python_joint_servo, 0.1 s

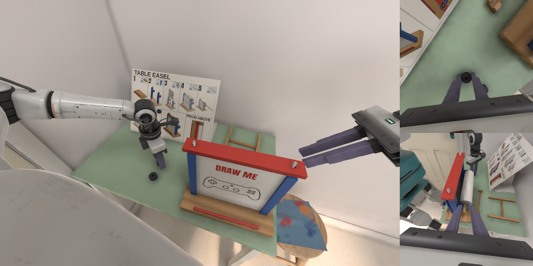R joints 89 41 -85 80 -48 80 -63, 474 -81 235, -26 66 -70, 96 24 -13, 28. L joints 82 74 -104 113 -101 71 12, 377 362 16, 0 0 -100, -48 -88 0, 30. Torso joints 332. Base. Camera 141 40 544, 62 35 -70, 49 -87 0
right.servo_j([1.560, 0.708, -1.487, 1.404, -0.838, 1.400, -1.101])
right.gripper.move(0.028)
left.servo_j([1.428, 1.291, -1.819, 1.974, -1.766, 1.236, 0.216])
left.gripper.move(0.030)
torso.move(0.332)
base.move(0.000, 0.000, 0.000)

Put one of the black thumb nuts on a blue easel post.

left.servo_j([1.437, 1.296, -1.813, 1.981, -1.759, 1.249, 0.215])
left.gripper.move(0.020)
